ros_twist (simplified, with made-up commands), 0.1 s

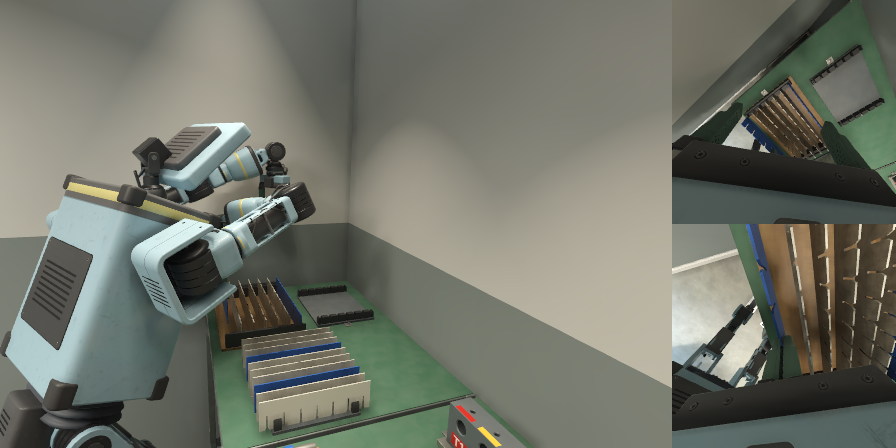R 329 32 109, -3 -5 -100, 85 -53 0, 2. L 617 88 340, -1 0 -100, 12 -99 0, 110. Base. Camera -407 -979 580, 78 59 -20, 61 -79 3

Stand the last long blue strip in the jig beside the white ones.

right_twist: {linear: {x: 0.004, y: 0.000, z: -0.056}, angular: {x: 0.00, y: 0.00, z: 0.00}}
right_gripper: {position: 0.000}
left_twist: {linear: {x: 0.000, y: 0.000, z: 0.000}, angular: {x: 0.00, y: 0.00, z: 0.00}}
left_gripper: {position: 0.110}
cmd_vel: {linear: {x: 0.000, y: 0.000}, angular: {z: 0.00}}
